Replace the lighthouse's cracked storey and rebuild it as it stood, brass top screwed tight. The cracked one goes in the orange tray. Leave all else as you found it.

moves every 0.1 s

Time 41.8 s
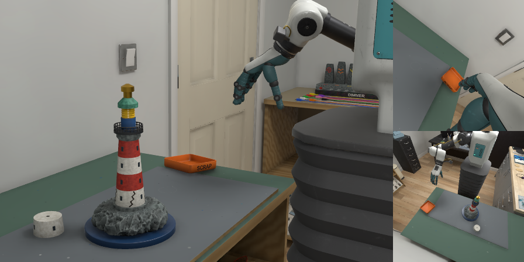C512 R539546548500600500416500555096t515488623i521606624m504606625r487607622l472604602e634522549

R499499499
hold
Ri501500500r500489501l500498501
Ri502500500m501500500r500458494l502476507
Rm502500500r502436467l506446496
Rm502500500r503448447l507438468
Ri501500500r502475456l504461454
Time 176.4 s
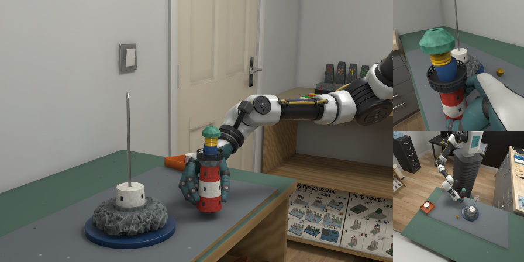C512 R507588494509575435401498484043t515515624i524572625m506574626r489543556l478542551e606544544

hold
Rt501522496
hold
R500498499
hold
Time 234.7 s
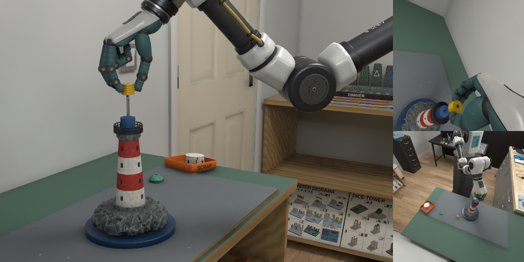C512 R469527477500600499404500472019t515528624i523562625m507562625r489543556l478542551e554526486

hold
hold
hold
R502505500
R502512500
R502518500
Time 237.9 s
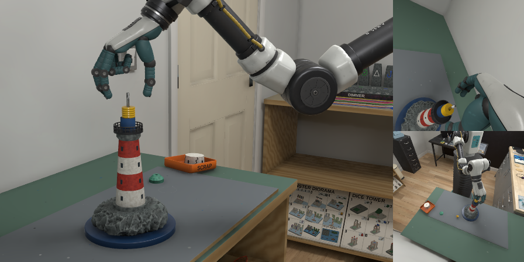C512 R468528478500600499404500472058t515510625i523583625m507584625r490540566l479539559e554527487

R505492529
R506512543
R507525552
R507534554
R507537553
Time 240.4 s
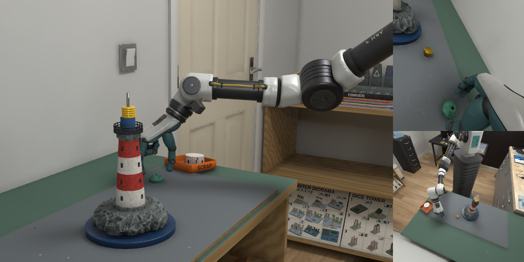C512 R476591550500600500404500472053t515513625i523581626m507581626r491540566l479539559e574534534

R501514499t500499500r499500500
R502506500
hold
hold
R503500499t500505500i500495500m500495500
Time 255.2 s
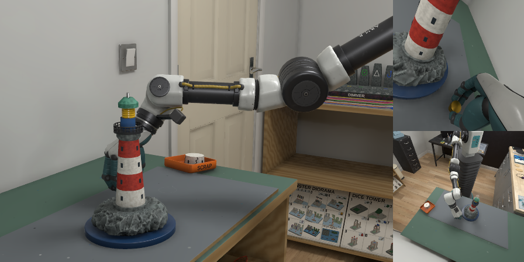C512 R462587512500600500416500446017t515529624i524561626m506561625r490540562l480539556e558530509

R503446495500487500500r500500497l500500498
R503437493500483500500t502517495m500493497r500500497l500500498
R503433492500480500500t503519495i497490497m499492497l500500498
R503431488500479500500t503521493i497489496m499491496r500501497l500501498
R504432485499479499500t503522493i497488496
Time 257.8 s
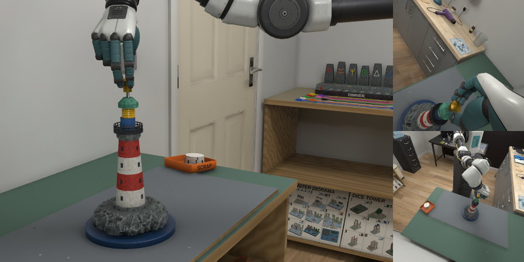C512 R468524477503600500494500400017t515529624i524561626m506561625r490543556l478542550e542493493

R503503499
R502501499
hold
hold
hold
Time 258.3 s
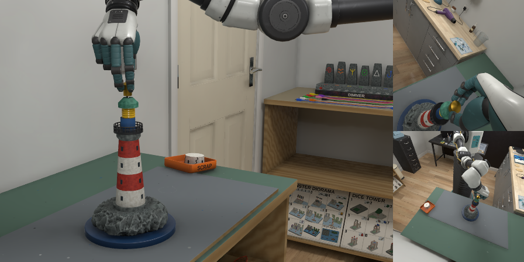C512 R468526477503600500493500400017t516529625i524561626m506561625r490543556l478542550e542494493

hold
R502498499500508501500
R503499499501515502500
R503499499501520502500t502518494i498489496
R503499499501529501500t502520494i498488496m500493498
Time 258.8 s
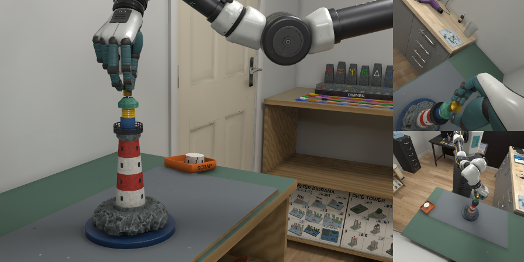C512 R468526477501600500472501404017t515529624i524561626m506561625r490543556l478542550e544505494

R502499499500540501500t503522492m500492497
R502499499500548501500
R502499499500553500500
R502499499500556500500i497487495
R502499499500559500500
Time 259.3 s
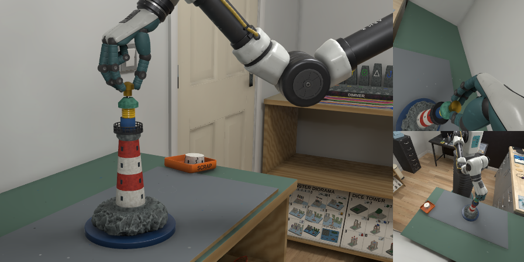C512 R468526477500600499407500464016t514530624i524561626m506561625r490543556l478542550e553524490

R502499499501559500500
R502499499501558499500
R502498499501558499500
R503498499501559499500t505521493
R503498499502557500500
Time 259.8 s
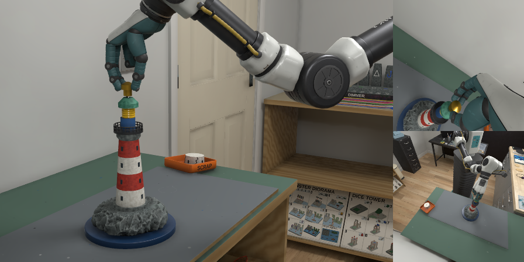C512 R468526477500600498422501563016t515530624i524561626m506561625r490543556l478542550e555522471

R503498498502553500500
R503498498501549499500
R502498498501541499500
R502498498501533500500
R502498498500528500500
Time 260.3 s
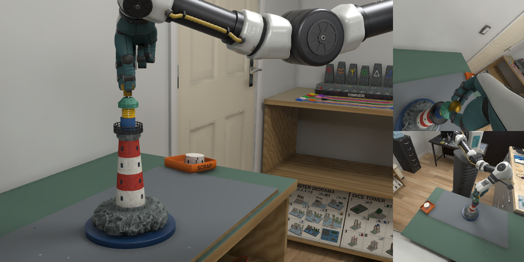C512 R469526477499600500487500599016t515530624i524561626m506561625r490543556l478542550e549504464

R503498499500518500500
hold
Rt504519494i497488495m500493497
Rt504520494i497487496m500492497
R502498499499499500500t503517495i498489496m500493497
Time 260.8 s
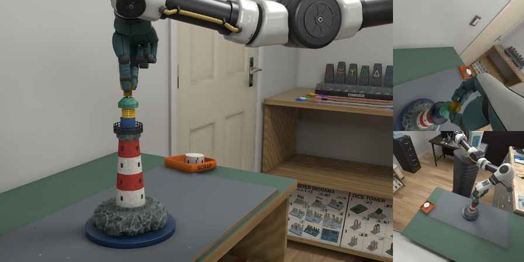C512 R469526477499600500498500600017t516530624i524562626m506561625r490543556l478542550e547496464

R502498498499490500500t501507499i500495499m500497499
R502498498500479500500t499499500i500501500m500501500
R502498498500469500500t499497500i500503500m500503500
R501498498500462500500t499495500i499504500m500505500
R501498499500457500500
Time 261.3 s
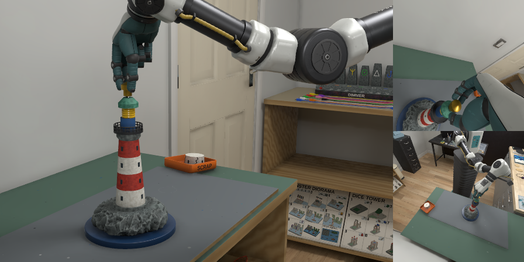C512 R469526477500600499451501587025t515526624i524566626m506566625r490543556l478542550e551512465

R502498500500451500500t500499500
R502499500500446500500
R502499501501442500500i500501500
R501498500500441500500i500503500r500499502l500499501
R501498500500441500500i500502499r500498504l500498504
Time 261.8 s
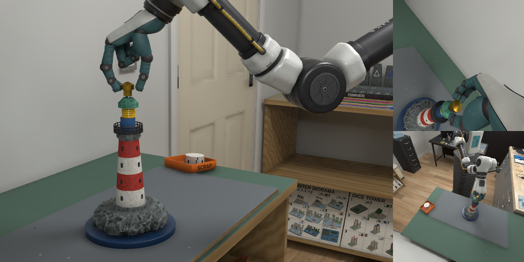C512 R469526477501600500400501506027t515526624i524568626m506567625r490543557l478541551e555526476

R501498499500440500500m500501500r500499503l500499503
R502498499499441500500r500498506l501499505
R501497499499441500500r500499505l501499503
R501497500499444500500i500499500r500500504l500500502
R502498500499449499500r500500502l500500502
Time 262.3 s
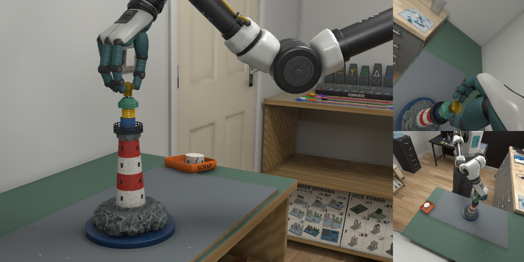C512 R469526477500600501444501417027t515526624i524568625m506568625r490541564l478540556e549518494

R502498500499456499500r500500502
R502497499499467499500
R502497499499475500500r500500502l500500502
R502498500500479500500
R502498500500481500500l501500501
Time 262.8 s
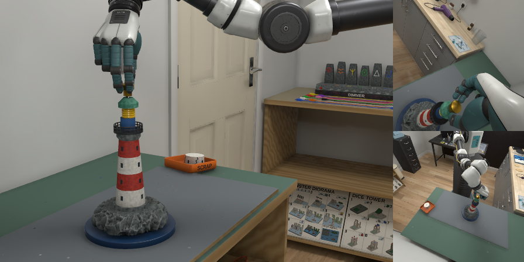C512 R468526477501600500494500400027t515526624i524567625m506568625r490541566l478540559e543499493

R503497499500487500500l501499501
hold
hold
hold
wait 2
R503499499
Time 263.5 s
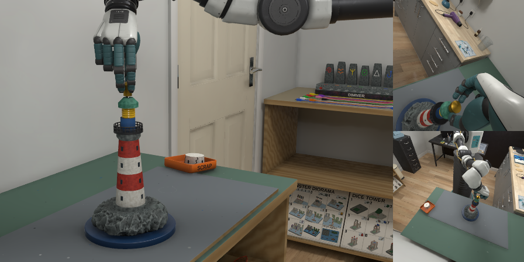C512 R469526477501600500502500400027t515526624i524567625m506568625r490540566l479539560e542491492

hold
hold
hold
R504498500500501500500t500505500i500496500m500495500
R504497500500502501500
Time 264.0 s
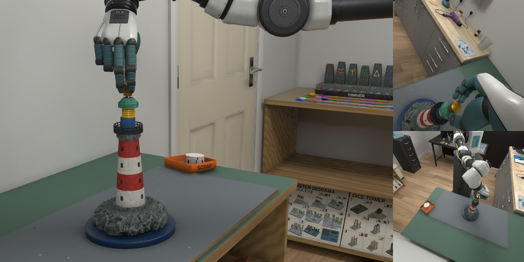C512 R469526477501600500501500400026t515526624i524567625m506567625r490540566l479539560e542492492

R503498500500504501500t500505500i500495500m500495500
R502498499500508500500t500499500i500495500m500495500
R502498499500516500500i500495500m500500499
R502498499500525500500t500505499i499499500m500498499
R502499500500534500500t501515496i499497498m500495497r500500497l500501498
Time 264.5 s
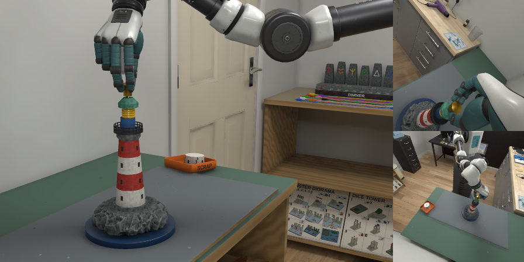C512 R469526477500600500478500402020t515527625i524561626m506564625r490540566l479539560e545506495

R502499500500541500500t502522493i498494497m500491496l501500497
R502498499500547500500t503521493i499491497m500490496r500500497
R502498499500553500500i498490497m499488496r500500497l501500497
R502498499500557500500r500500497
R502498499500558500500r500500497l500500498
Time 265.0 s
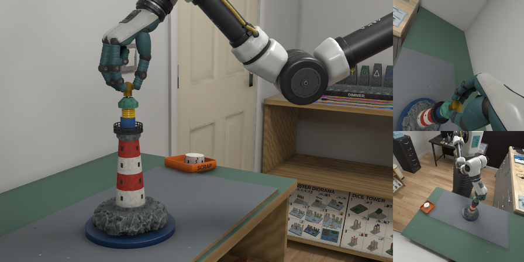C512 R469526477500600499411500454017t515531624i524562625m506564625r490540562l479539556e553525490

R502498499501559500500r500500497l500500498
R502498500501559500500
R502498500501559499500r500501497l500501498
R503498500501559499500
R503498500501558499500
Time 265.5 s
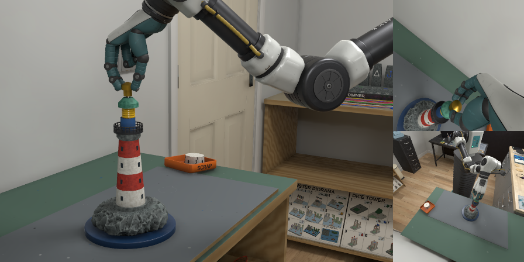C512 R469526477500600498417501556017t516531624i524563625m505563625r490541558l479540553e555523470

R503498500501553499500i498489496r500501498l500501498
R503498500501549499500
R504498500501541499500
R504498500501531499500t499520494r499501499l500501499
R503498499500524499500
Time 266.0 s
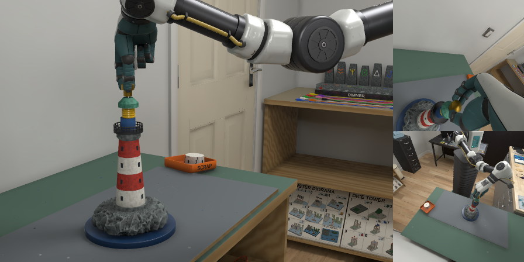C512 R468526477499600500481500598017t517531624i523562625m505562625r490542556l478541551e549505464

R503498499500522499500
R504498500500517499500
R505498500
R505498500499502499500
hold
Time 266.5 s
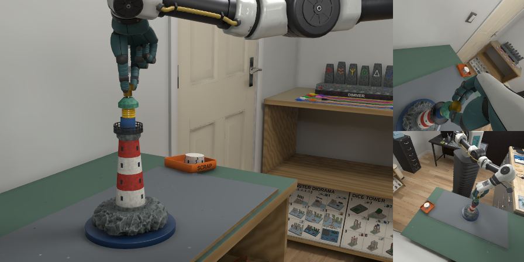C512 R468526477499600500505500600017t515531624i523562625m505563625r490542556l478542550e547492464

hold
R504498499500491499500t500510497i499495499m500495498
R504498499500482499500t500501500i500500501m500499500
R505498499500477499500t500498500i500502500m500502500
R504498499500472499500t499496500i500504499m500504500
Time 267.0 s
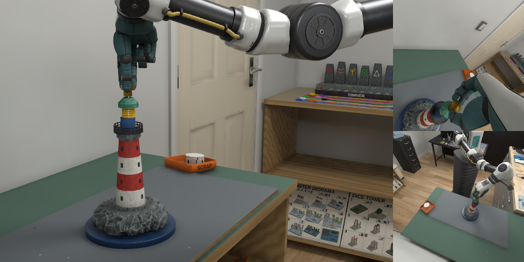C512 R469526477499600500484500599020t516529625i524564626m505563626r490542556l478542550e549503464

R503499499500466499500t499496500m500504500
R502499500500461500500
R501499500500454500500
R501499500500446500500
R502498500500441500500m500501500r500500501l500500501
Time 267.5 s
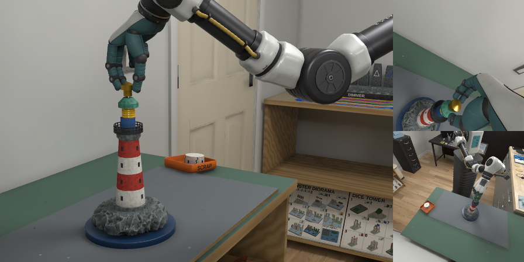C512 R469526477501600499420501560027t515525625i524567625m505567626r490542556l478542550e555522469

R502498500500440500500r500499502l500499502
R501498499500439500500r500500503l501498504
R501498499500438500500r500500503
R501498499499438500500m501500500r500500503
R501497499499439500500t500501500r500500503l501499503
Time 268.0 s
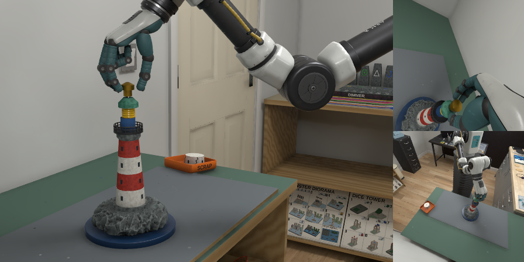C512 R469526477500600501410501457028t515525625i524567625m505568626r490542560l478540554e553525489

R502497499499443499500i500500501r500501503l501498503
R502497500499447499500r500500502
R502497499499455499500m500500499r500500502l500500502
R502497499499465500500r500500502
R502498499499474500500r500500502
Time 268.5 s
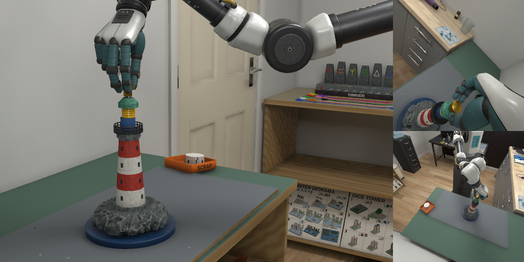C512 R469526477500600501476501403027t515526625i524567626m506568625r490542563l479539558e545507495

R502498500500478500500l500500501
R502497500500481500500r500499501l500500501
R503497499500488500500
R503498499r500499501
hold
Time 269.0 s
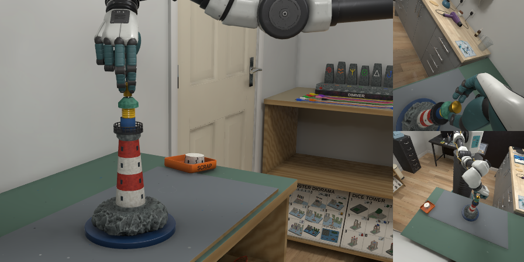C512 R469526477500600500502500400027t516526625i524567626m506568625r490541565l478539559e542493492

Rr500499501
Rt499506500i500494500m500496501
R502499499500501500500
R501499499500503500500t500506499i500493499m500495500
R501498499500505500500t500500499i500498499m500494499
R502498499500508500500m500494499
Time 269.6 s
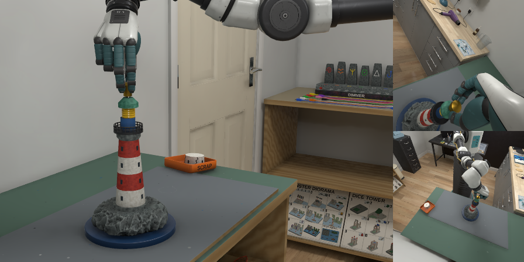C512 R469526477500600500498500400020t515528625i524563626m506564626r490540566l478539559e542494493

R502498499500516500500t500509498i499496499m500497499
R502498500500523500500t501518495i499492498m500496497r500500497l501501498
R502499500500531500500t502520495m500495497
R502498499500540501500t503519495i499491498m500493497r500500497l501501497
R502498499500547501500t503518495i498491497r500500497
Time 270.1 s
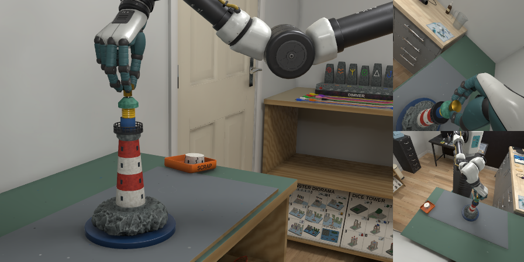C512 R469526477500600500453500412017t514530624i525562626m506563625r490540563l479540557e547514496

R502499498500553500500t503519494i498489497m499491497r500500497l500500498
R502499498500557500500t504522493i497488496m499490496r500500497l500500498
R502499498500559500500r500500497l500500498
R501498499501559500500l500501498
R501499499501560499500r500501497l500501498
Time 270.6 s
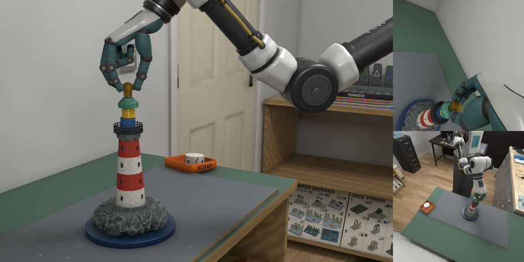C512 R469526477500600499400500493017t514531624i524562626m506563625r490540559l479540554e555527482

R502498499501560499500
R502498499501558500500l500501498
R502498499501558500500
R502498499501553499500t505522493r500501499
R502498499501548499500
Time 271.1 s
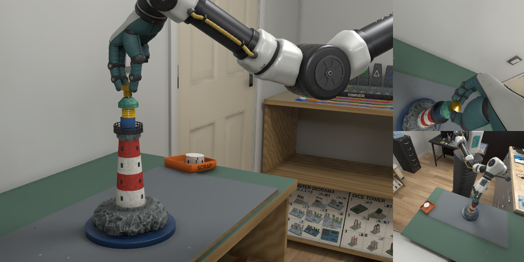C512 R469526477500600499443501582017t514531625i524562626m506563625r490541557l478542551e553516466

R502498499501540500500
R502498499501531500500t504522492r499501499
R502498499500524500500
R502498499500520500500
R502498500500518500500
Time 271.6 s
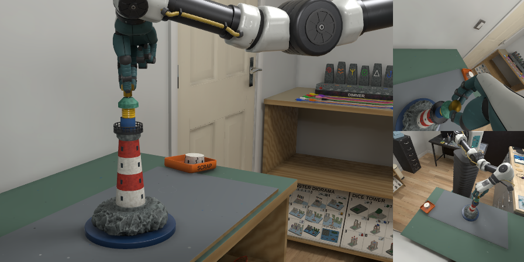C512 R469526477500600500495500600017t515531624i524562626m506563625r490542556l478542551e548497464

R503498500500511500500
hold
hold
R502498499499492500500t502515495i498491497m500493497
R502498499499484500500t501505499i500497499m500498499
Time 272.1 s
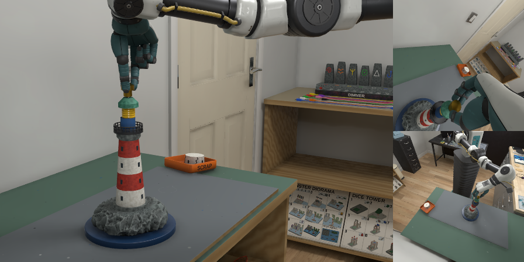C512 R469526477500600500501500600017t515531625i524562626m506563625r490542556l478542551e547493464

R503498499500480500500t500499500i500501500m500501500
R502498499501474500500t499497500i500503500m500504500
R502498499500467500500t499495500i500506500m500506500r500500501
R502499500500462500500m500506500r500498503l500500503
R502499500500456500500t500498500i500503500m500502500r500498506l501498505
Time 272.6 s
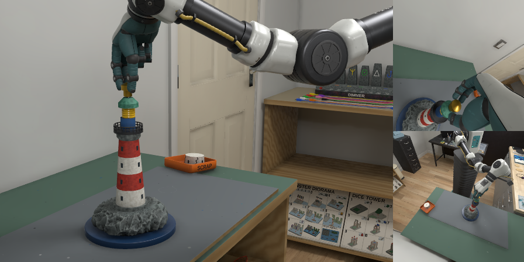C512 R469526477500600499451501587028t515526625i524568626m506569625r490542557l478542552e552514466

R502499500500448500500i500500499r500499504l500499503
R502498500500442500500r500500503l501498505
R501498500500439500500r500500502
R501498500500439500500
R501498499500439500500r500500502l500500502
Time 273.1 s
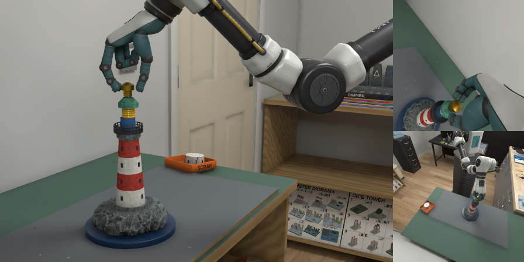C512 R469526477501600500400501504028t515525625i524568625m506568625r490540563l479539558e555527479

R501498499499439500500r500500502
R501498499499439500500r500500502
R502497500499442500500r500500502
R502497499499447499500
R502497499499453499500
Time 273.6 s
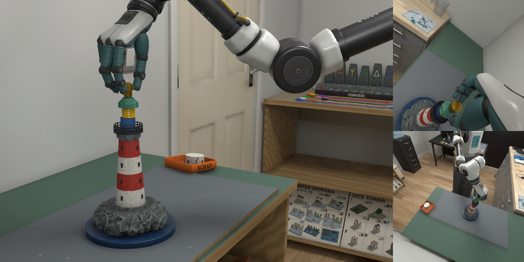C512 R469527477500600501447501416028t515525625i524568625m506568625r490540566l478539560e548516495

R502497499498463499500
R502497500499473500500
R501498500500477500500
R502498499500480500500
R503497499500487500500
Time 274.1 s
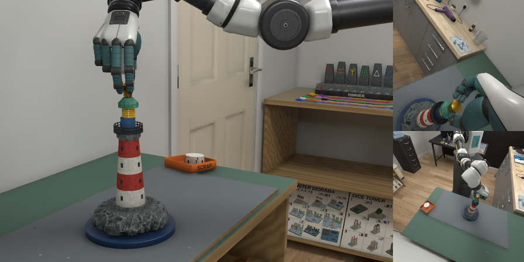C512 R468526477501600500496500400028t515525625i524568625m506568625r490540566l478539560e542496493

hold
hold
hold
R502498499500501501500t500506500i500496501m501495500
R502498498500502501500
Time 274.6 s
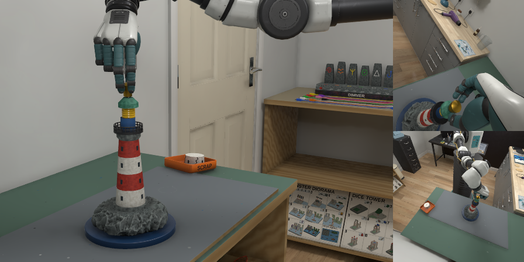C512 R469526477500600500500500400026t515526625i524568625m506568625r490540566l478539560e542493492

R502498499500504500500t500506500i500495500m500495500
R502498499500508500500t500500499i500493500m500495500
R502499499500516500500i500493499m500497500
R503499499500525500500t500507498i499498499m500498499
R503499500500534500500t502517496i498496498m499496498r500500498l501500498
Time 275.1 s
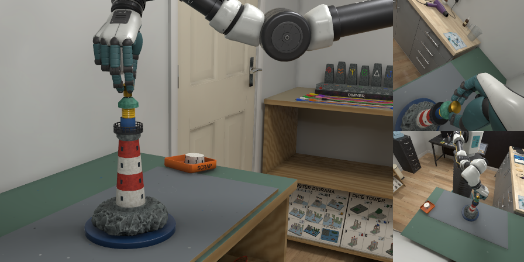C512 R469526477500600500478500403020t514527624i525561626m507562626r490540566l478539560e545505495

R502498500500542500500t503525493i498494497m499492496r500500497
R502498499500547500500t504524492i498491497m499490495l501501497
R501498498500552500500i498489496m500489495r500500497
R501498498500557500500r500500497l501500498
R501498498500560501500l500500498
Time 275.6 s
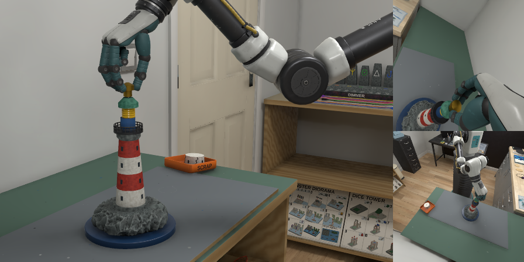C512 R469526477501600499411500454017t515531624i524562625m506563625r490540562l479540556e553525490

R501498498501560500500t502522493r500500497l500500498
R501498499501559500500
R501498499501559500500r500501497l500501498
R502498499501559499500
R502498499501557499500
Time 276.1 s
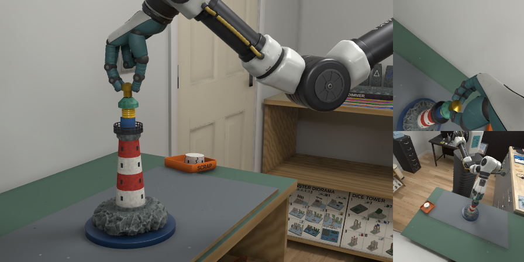C512 R469526477500600499417501556017t514531624i524562625m506563625r490541558l478541553e555523470

R502498499502552500500t503522493r500501498l500501498
R502498499501546500500
R502498499501538500500
R502498499500529500500r500501499
R502498499500523500500
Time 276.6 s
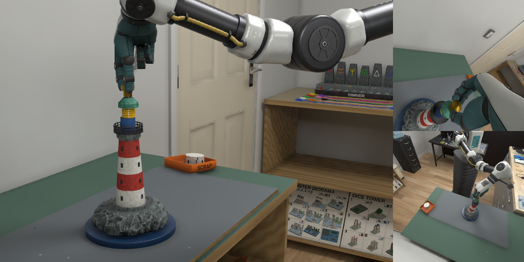C512 R468526477500600500480500598017t515531624i524563625m506563625r490542556l478542551e549504464

R502498499500520500500
R502498499500518500500
R503498499500512500500
hold
hold
